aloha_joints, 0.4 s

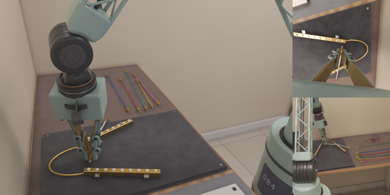R joints 11 34 110 -15 38 -69, 712 -184 58, -6 -15 -99, 94 -35 0, 11. Torso joints 7. Base. Camera 751 384 547, -31 -82 -48, -94 34 2
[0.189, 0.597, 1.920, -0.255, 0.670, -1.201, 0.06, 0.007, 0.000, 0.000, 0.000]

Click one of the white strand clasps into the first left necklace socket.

[0.189, 0.598, 1.923, -0.256, 0.662, -1.201, 0.00, 0.007, 0.000, 0.000, 0.000]
